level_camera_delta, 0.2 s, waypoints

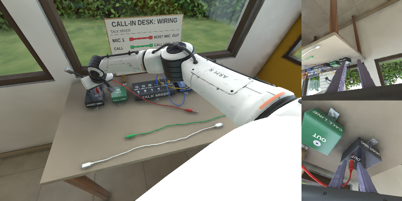R -294 463 522, -38 83 41, -74 0 -68, 32. L -490 337 17, 13 57 81, -99 0 16, 32. Base. Head -33 46. Camera 532, 0 72 69, 100 0 0

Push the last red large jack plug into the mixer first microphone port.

R507488494500500500500 L500500500 B500500500 E500500
